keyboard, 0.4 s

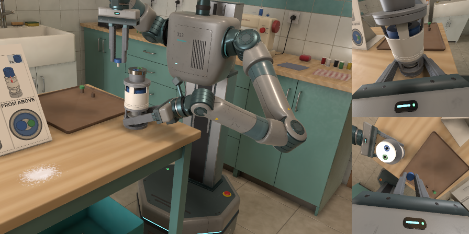R -177 262 1115, 0 100 0, -99 0 14, 27. L -109 447 1040, -84 41 35, 38 0 92, 83. Base. Camera 473, 3 38 92, 100 -8 0

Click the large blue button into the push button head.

R> d53 r31 s66 e8 x10 L> x10
